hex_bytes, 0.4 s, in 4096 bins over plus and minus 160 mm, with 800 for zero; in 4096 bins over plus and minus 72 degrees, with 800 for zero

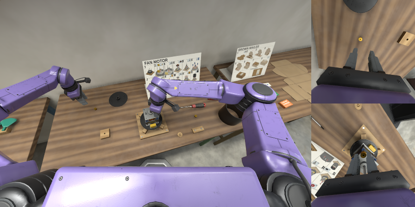R 11 531 277, -1 100 0, -34 0 -94, 23. L -450 569 388, 0 100 0, 37 0 -93, 35. Base. Head 0 57. Camera 715, 0 84 54, 100 0 0

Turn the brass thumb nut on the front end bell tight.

7FE7FF7FC7FC80426BC1E83878DAF97F880264EA1B800800800800800
